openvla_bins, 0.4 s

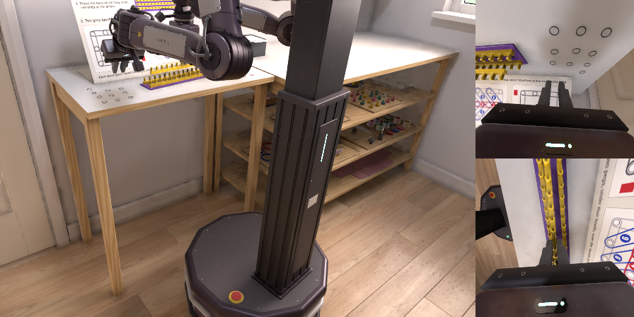R -185 -343 1233, -7 86 51, -69 -41 59, 8. L -366 -277 1094, -42 33 85, -83 24 -50, 14. Base. Camera 1216, 7 -86 -51

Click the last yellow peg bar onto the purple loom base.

116 136 127 127 127 127 1 128 128 128 128 128 128 32 128 128 128
